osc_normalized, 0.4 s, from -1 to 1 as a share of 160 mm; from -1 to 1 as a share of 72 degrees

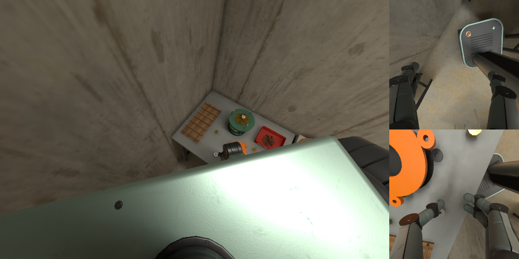R 241 -223 53, 0 0 -100, -87 50 0, 36, tips 0 -27 146, 12 26 146, -12 26 147. L 68 275 53, 0 0 -100, -27 -96 0, 126, tips 0 75 146, 12 -74 147, -12 -74 147. Base. Camera 108 -14 867, 43 -10 -90, -23 -97 0

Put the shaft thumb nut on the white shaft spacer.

[0.310, 0.081, -0.015, 0.000, 0.000, 0.074, 0.43, 0.000, 0.000, 0.000, 0.000, 0.000, 0.000, 0.000, 0.000, 0.000, 0.004, 0.000, 0.000, 0.000, 0.000, 0.000, -1.00, 0.000, 0.000, 0.000, 0.000, 0.000, 0.000, 0.000, 0.000, 0.000, 0.000, 0.000, 0.000]
